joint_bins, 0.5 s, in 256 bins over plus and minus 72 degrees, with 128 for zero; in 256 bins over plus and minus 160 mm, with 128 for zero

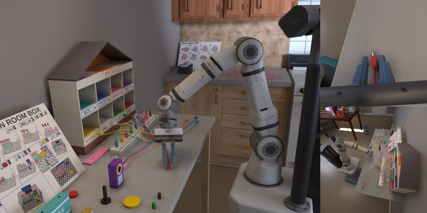R joints -23 9 121 42 58 -116, 384 274 33, -23 53 -82, 92 39 -1, 19. Torso joints 318. Base. Camera -14 1152 562, 42 -86 -31, -90 -43 -3

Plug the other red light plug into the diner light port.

128 130 130 130 125 125 43 128 128 128 128
